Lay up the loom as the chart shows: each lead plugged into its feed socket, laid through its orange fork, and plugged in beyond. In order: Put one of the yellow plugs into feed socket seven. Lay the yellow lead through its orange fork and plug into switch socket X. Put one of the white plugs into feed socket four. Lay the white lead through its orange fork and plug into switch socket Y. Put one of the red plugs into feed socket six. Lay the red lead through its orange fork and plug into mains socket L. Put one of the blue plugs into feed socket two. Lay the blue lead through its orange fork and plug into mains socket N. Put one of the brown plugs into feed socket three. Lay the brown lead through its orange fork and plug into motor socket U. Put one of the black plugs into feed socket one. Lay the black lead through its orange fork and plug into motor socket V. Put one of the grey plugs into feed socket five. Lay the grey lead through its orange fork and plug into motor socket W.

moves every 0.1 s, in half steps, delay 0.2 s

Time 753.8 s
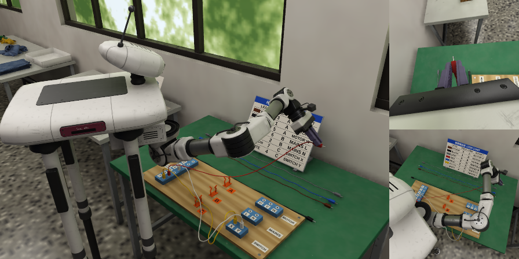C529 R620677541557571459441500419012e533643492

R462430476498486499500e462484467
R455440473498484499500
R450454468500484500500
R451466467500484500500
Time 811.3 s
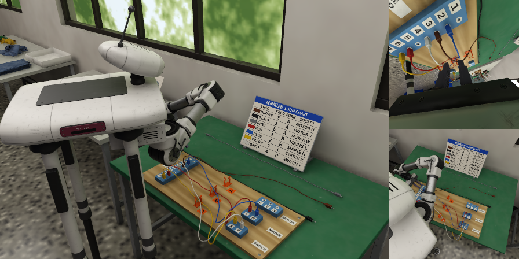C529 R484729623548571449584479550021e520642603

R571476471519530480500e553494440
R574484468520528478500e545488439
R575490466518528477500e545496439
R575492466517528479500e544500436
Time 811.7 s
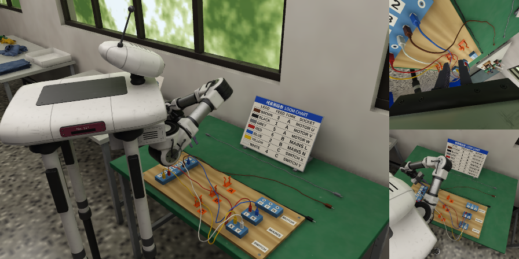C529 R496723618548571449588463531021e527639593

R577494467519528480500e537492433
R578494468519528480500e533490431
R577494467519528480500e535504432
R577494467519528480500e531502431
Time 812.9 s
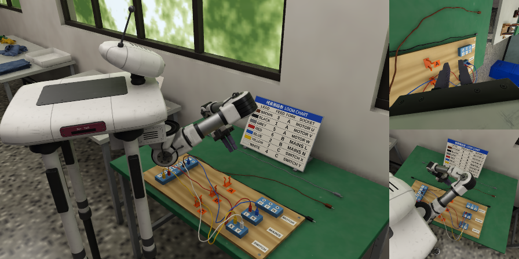C529 R545720597549571449555430455021e546638549

R574508468519528480500e517530444
R571510469519528480500e513528447
R572510467520528478500e506518455
R572510467520528478500
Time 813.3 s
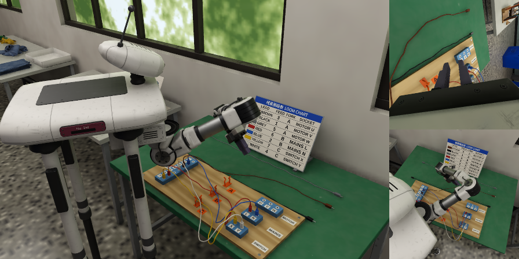C529 R559721591549571449537431438021e548641540

R571512469519528480500
R571516469519526480500
R571516471520526478500
R571516469520528478500
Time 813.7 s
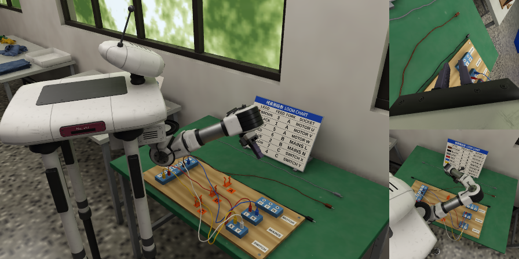C529 R574723584549571449512437423021e548644531

R571516471519528480500
R571518469519528480500
R571518469519528480500
R571516469520528478500
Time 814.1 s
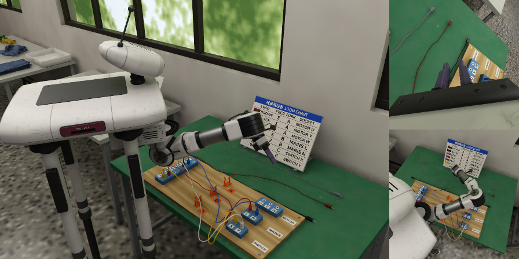C529 R591728577549571449484450415021e549649525

R570516468520528478500
R569516470519526480500
R571518471519526480500
R571516469520528478500
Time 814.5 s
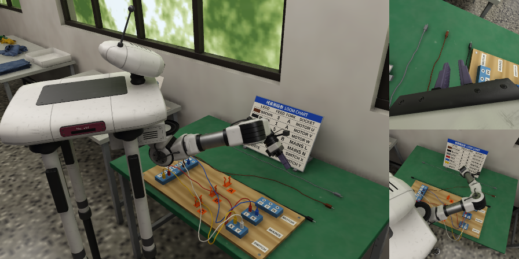C529 R605731571549571449459467415021e550654521

R570516468520528478500
R567520469518526482500
R562526472516522483500
R556534474512518486500
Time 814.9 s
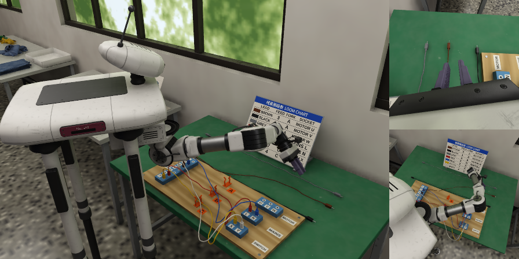C529 R618734565549570449441483421021e551659520

R548542474511514489500
R539550475508508492500
R532554476504504495500
R524548480
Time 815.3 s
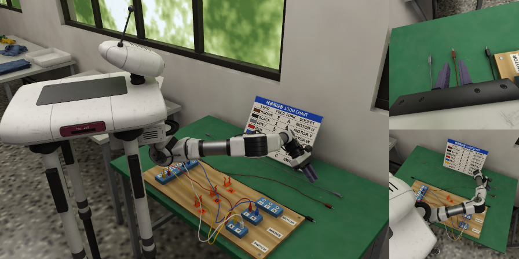C529 R631743558549571449429498430021e553669520

R514536486
R508520492
R502508496
hold
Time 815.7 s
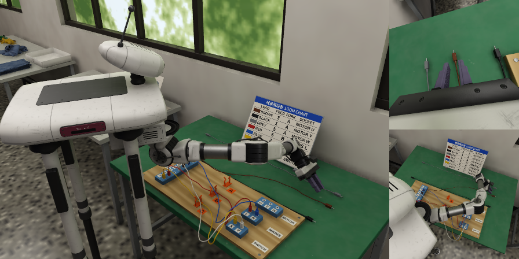C529 R635751555549571449428500431021e554674520

hold
hold
R506504496
R511512489
R520524482
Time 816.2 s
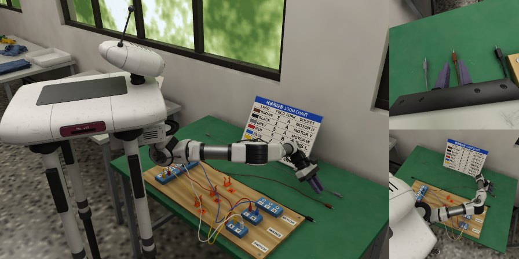C529 R635752554549571449428500430021e554674520

R528532475
R529536473
R525536476
R518534484
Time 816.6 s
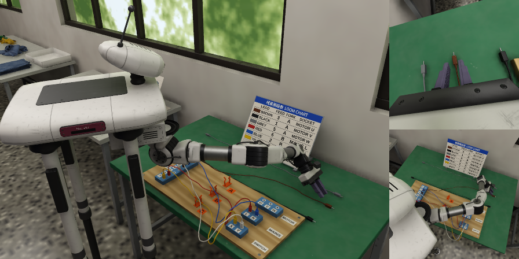C529 R639757551549571449428500431021e554678520

R514530488
R507522494
R503512497
R500506500
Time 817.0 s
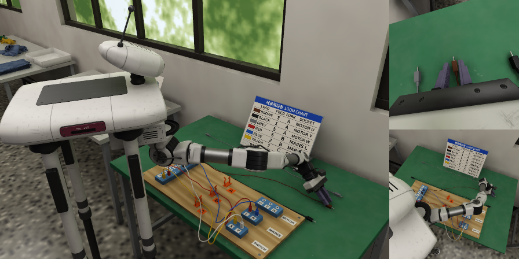C529 R643764547549571449428500431021e554683522

hold
hold
R500500500501500498479
hold
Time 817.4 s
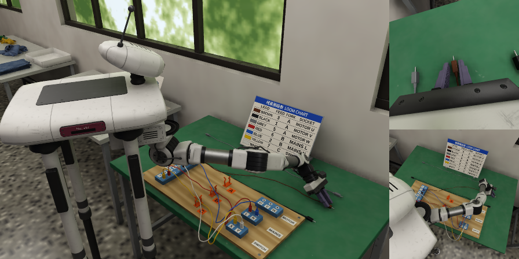C529 R644766547549571449428500430021e554684522

hold
hold
hold
hold
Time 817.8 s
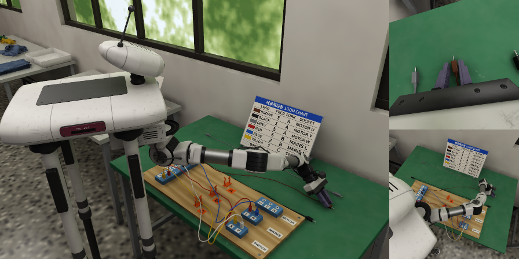C529 R644766547550570449428500430016e554684522

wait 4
R497486501
R496470505501498503500
R489440511
R485416515503496503500
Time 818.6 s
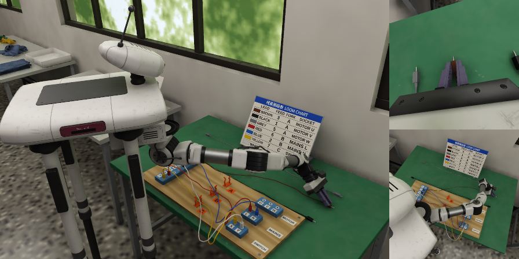C529 R644764547550570449428500430012e554684521

R484400517504492506500
R483394515505492509500
R486390514506492507500
R488388508504492506500
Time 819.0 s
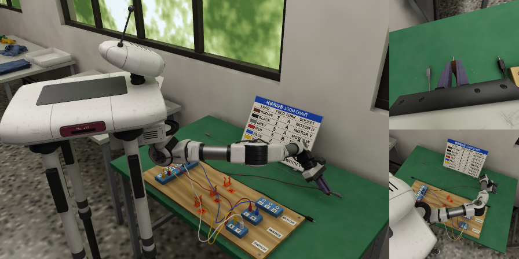C529 R641746550549573453431500427012e553673517

R491388505504492506500e479430483
R492388503505492509500
R493388501505492509500
R493388501504492506500
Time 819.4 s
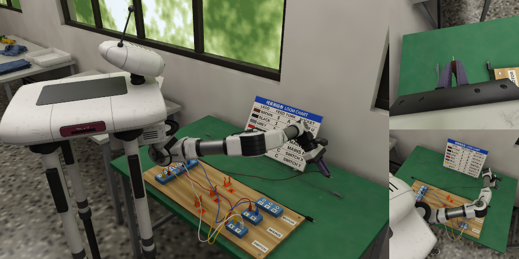C529 R638723552549577459436500423012e549659512

R493388501504492506500e482472482
R493388501506490507500e488482486
R494390500506492507500e491490490
R493388501504492506500e491480501
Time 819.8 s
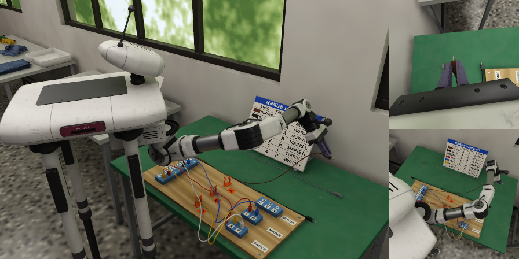C529 R637700552547581465441499419012e545649509

R488394497503492508500
R484402496505492509500
R480412492507492509500
R473424487508492512500
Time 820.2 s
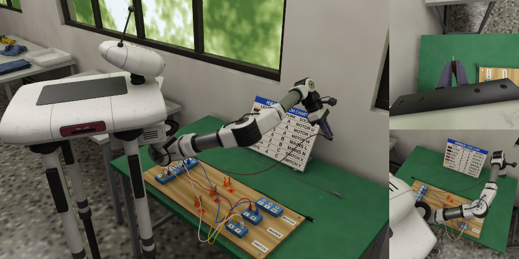C529 R634674552544585472447499415012e542642509

R464438483507492514500
R457450478509492515500
R454464474508494516500
R453476472508494516500
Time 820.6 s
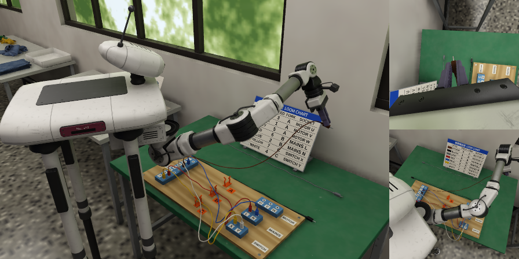C529 R628662549538590478451499413012e539638508

R454486474508494516500
R458494476507496514500
R465498481506498511500
R472498484504498510500
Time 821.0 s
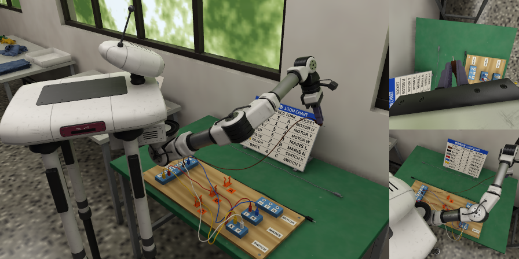C529 R619657543529595486455500411012e535635502

R482498490503498508500
R490500494
hold
R498500499
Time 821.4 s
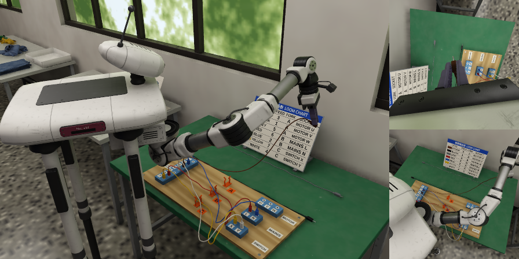C529 R613657540523597489457500410012e532636498

hold
hold
hold
hold
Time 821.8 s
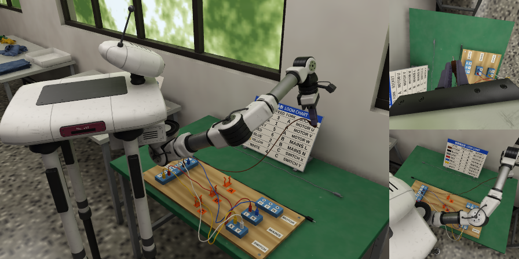C529 R613657540523597489457500410012e532636497

R500502500
R498504499
R499508497
R499510497
R498512495
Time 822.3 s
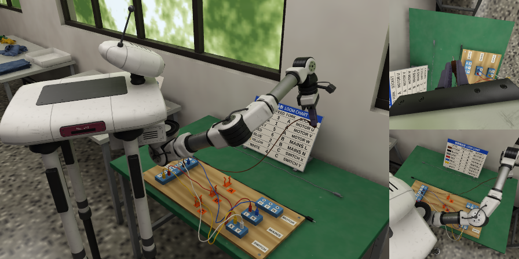C529 R613657540523597489457500410012e532636497

R498514495
R498514495
R497512497
R497514497
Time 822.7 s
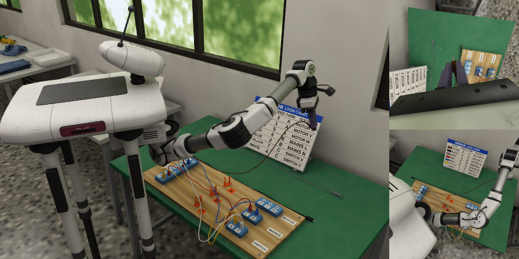C529 R612660539523597489457500410012e532637495

R498530499
R501548498
R501564498
R500572500501498503500
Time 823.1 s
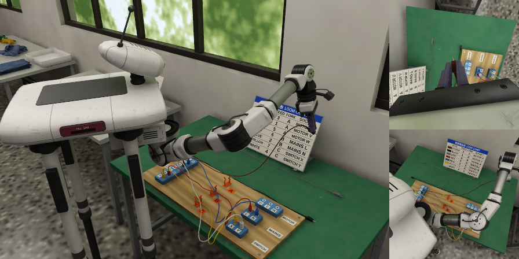C529 R612666539523597489457500410012e531640492

R495576502504498510500
R490574504508498516500
R469562511511496526500e514544493
R449548518514496534500
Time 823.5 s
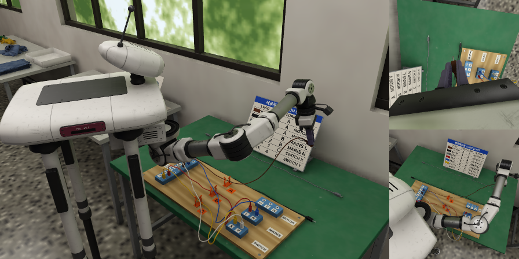C529 R611680539519598491457500410012e532645489

R433532526515496537500e508522497
R423524529514494538500e496502494
R418520531514494538500e495504491
R419520529516496539500e495504491
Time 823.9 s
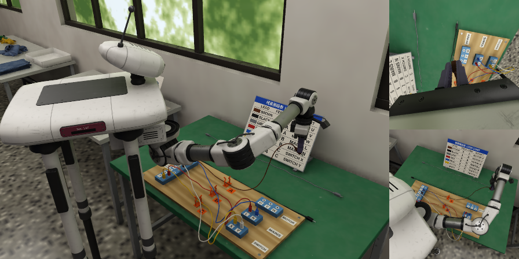C529 R600689543496600500460499408012e534653488

R420522530517496537500e495502491
R424526527515496537500e496510490
R432532524514496534500e499510493
R442542519514496534500e502518494
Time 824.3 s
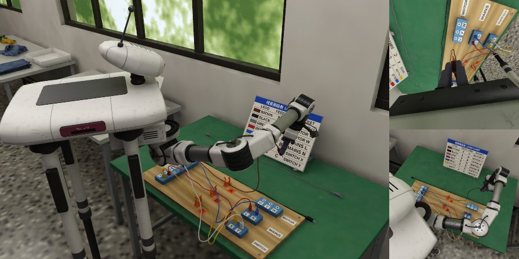C529 R582694550467594511465499407012e533653485

R453554515511496531500
R463564511511498526500
R474576506510498524500e506532496
R483586499509498521500e505530498
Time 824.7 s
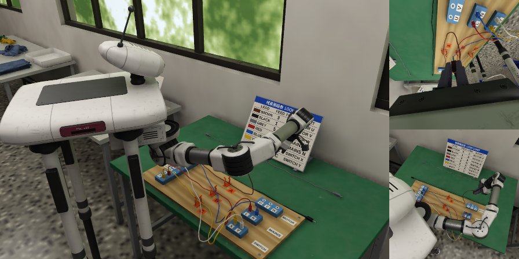C529 R572703553449584517467499406012e533657484

R493596495506500516500
R501602492505500513500
R506600490504500510500
R508594490501500507500
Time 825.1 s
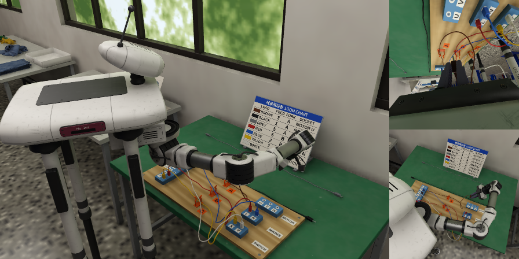C529 R569724553437574522468500405012e536670484

R508582490500500504500
R508568490501500503500
R507548494
R504528495
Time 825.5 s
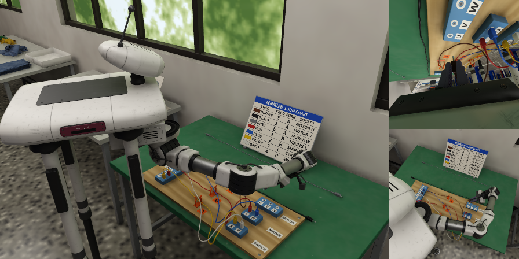C529 R571740551433571523468500405012e537678485

R501512498
hold
hold
hold
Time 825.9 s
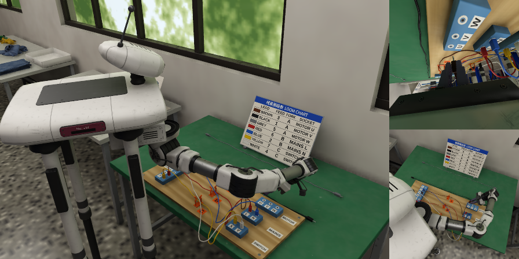C529 R571746550433571523468500405012e538682486

hold
R502508501
R504516500
R504524500
R504528500
R503530499
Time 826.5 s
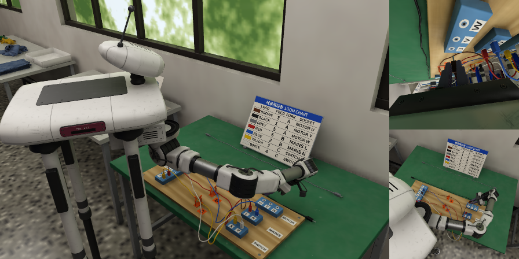C529 R572748550433571523468500405012e538683487

R501528498
R500524500
R501526498
R501524498
